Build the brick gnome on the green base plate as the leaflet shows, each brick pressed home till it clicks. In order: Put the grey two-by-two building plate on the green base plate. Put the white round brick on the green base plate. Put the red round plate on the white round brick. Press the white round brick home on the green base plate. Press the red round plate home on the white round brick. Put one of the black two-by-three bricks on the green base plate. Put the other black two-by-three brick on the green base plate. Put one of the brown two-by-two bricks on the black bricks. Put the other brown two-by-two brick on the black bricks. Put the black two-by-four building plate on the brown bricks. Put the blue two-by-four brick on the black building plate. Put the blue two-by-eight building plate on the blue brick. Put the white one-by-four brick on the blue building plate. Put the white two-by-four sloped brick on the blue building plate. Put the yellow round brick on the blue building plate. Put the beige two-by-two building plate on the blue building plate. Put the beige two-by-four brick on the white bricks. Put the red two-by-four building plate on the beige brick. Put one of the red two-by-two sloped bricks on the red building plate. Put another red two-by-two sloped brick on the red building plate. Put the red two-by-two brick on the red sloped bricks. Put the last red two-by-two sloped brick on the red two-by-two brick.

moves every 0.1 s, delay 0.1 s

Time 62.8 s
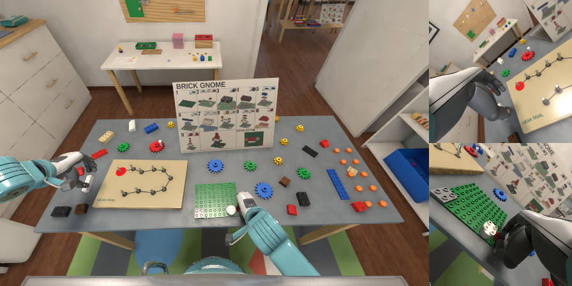C551 R520657299498600502494498600000t517537603i519555603m507544566e569612217 L397623316500600501513501401038t515480624i524427625m506427625e362558232 E500552

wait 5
R501518496
hold
R502517496
hold
hold
R501518497
hold
R502519496
R502520496
hold
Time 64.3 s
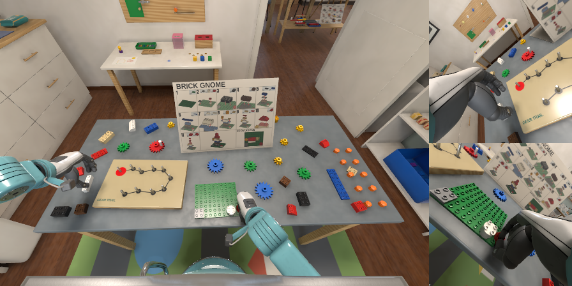C551 R520657299498600503494497600000t517537603i519555603m507544565e569612217 L397623316500600501513501401038t515480624i524427625m506427625e362558232 E500552

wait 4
R501510498498499498500
R500502500499499499500
R500501500
R500502500
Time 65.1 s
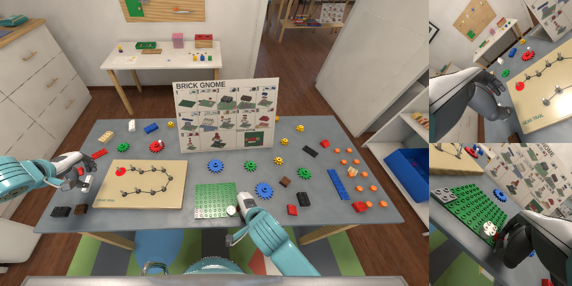C551 R520656298498600503493497600000t517537605i519555605m507544565e569612216 L397623316500600501513501401038t515480624i524427625m506427625e362558231 E500552

Rm500501499
hold
R500502500
R500495500t501501500m500499502
R500487500t500500501i499502502m500499506
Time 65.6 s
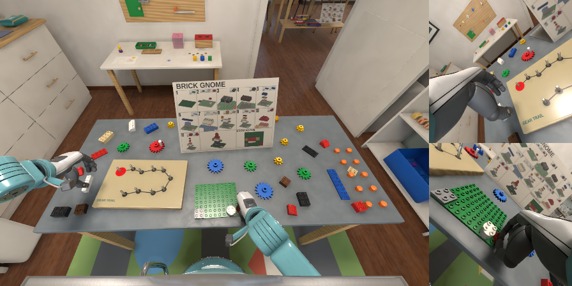C551 R520656298499600502493498600000t517538605i519555606m507545564e569612216 L397623316500600501513501401038t515480624i524427625m506427625e362558231 E500552

R501480501t500498501i499503502m500498508
R501478501t500498501m499500506
R501479501m499500504
R502481501
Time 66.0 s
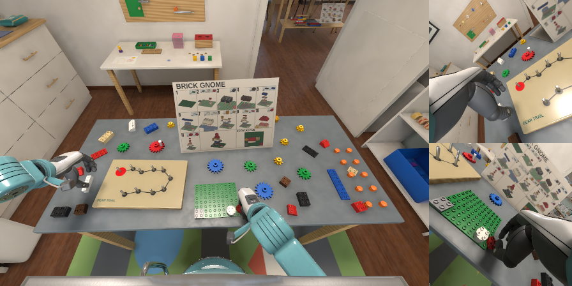C551 R520648298499600502493498600000t518537606i518558608m506543572e569612217 L397623316500600501513501401038t515480624i524427625m506427625e362558231 E500552

R501488501
hold
hold
hold
L510503499500503500500t500496501i500505500m500505500
